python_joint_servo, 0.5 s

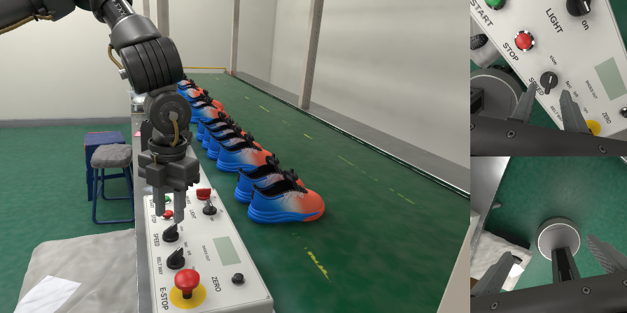R joints 157 -9 -135 89 -25 66 -159, 457 14 1176, 0 0 -100, 0 -100 0, 110. L joints -31 126 1 111 -47 17 38, 403 537 891, 0 0 -100, 100 -1 0, 36. Torso joints 657. Camera 760 104 1236, -42 83 -37, 88 47 5
right.servo_j([2.736, -0.161, -2.362, 1.556, -0.438, 1.150, -2.769])
right.gripper.move(0.110)
left.servo_j([-0.539, 2.198, 0.009, 1.944, -0.819, 0.292, 0.661])
left.gripper.move(0.036)
torso.move(0.657)

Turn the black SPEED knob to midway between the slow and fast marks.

right.servo_j([2.735, -0.162, -2.362, 1.555, -0.438, 1.150, -2.769])
left.servo_j([-0.578, 2.186, 0.018, 1.938, -0.801, 0.266, 0.663])
